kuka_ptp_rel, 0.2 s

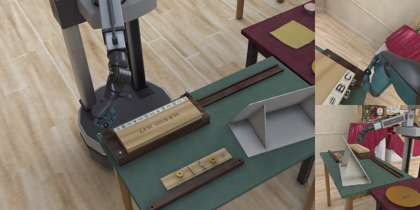R joints 20 72 69 -40 -57 90, 583 -293 83, 13 -2 -99, 2 -100 2, 1, tips 18 32 104, 19 63 105, 7 34 76, -8 29 68, -18 31 61. Torso joints 696. Base. Camera 1715 -570 1334, -64 29 -71, 48 88 -7

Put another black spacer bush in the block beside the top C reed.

PTP_REL {A1 -0.03, A2 -0.41, A3 1.1, A4 -0.18, A5 0.29, A6 0.34}
GRIP(0.0)
